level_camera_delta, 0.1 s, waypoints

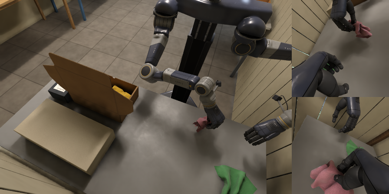R 364 743 383, -1 100 1, 69 1 -72, 0, tips 16 35 124, 22 49 125, 5 49 126, -13 47 121, -28 50 109. L 549 735 313, 0 100 0, 96 0 28, 40, tips 15 -19 124, 21 -74 125, 4 -74 125, -12 -75 122, -28 -77 110. Base. Camera 1642, 3 81 59, 100 -4 0

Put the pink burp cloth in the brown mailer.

R485464507499504499500t504536482i497479489m500489494r500500500l500500500 L501500500500499500500t500500500i500500500m500500500r500500500l500500500 B500500500
